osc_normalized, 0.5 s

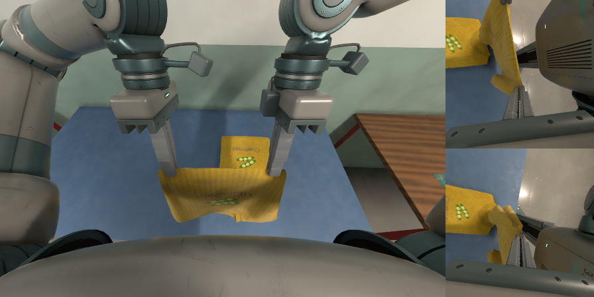R 267 -111 433, -38 0 -93, -93 0 38, 2. L 266 108 434, -38 0 -93, -93 -1 38, 4. Base. Head 0 56. Camera 127 -3 720, 56 0 -83, 0 -100 0

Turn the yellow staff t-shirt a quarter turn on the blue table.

[0.003, 0.001, -0.001, 0.000, 0.000, 0.000, 0.99, 0.003, 0.001, -0.001, 0.000, 0.000, 0.000, 0.99, -0.098, -0.604, -0.038, 0.000, 0.000]
